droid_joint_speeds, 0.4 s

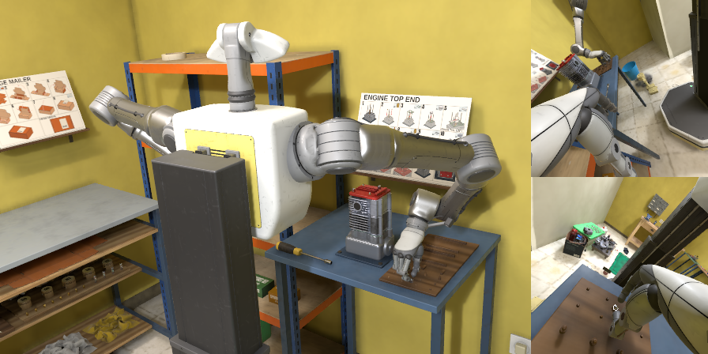R joints 67 46 -107 74 -60 76 35, 465 -243 21, -4 -3 -100, -99 12 4, 8, tips 17 34 123, 18 68 124, 7 48 80, -11 44 71. L joints 17 102 -67 141 81 -16 -36, 311 359 116, 0 0 -100, -30 95 0, 74, tips 9 10 133, 16 -112 134, 6 -47 81, -11 -43 72. Torso joints 875. Base. Camera -827 -788 817, 73 61 -31, 62 -78 -8

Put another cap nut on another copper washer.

[-0.02, -0.02, 0.00, -0.03, 0.00, -0.01, -0.02, 0.93, 0.001, 0.005, 0.000, 0.000, -0.005, 0.000, 0.000, 0.000, 0.000, 0.000, 0.000, 0.000, 0.00, 0.00, 0.00, 0.00, 0.00, 0.00, 0.00, 0.29, 0.000, 0.000, 0.000, 0.000, 0.000, 0.000, 0.000, 0.000, 0.000, 0.000, 0.000, 0.000, 0.000, 0.000, 0.000, 0.000]
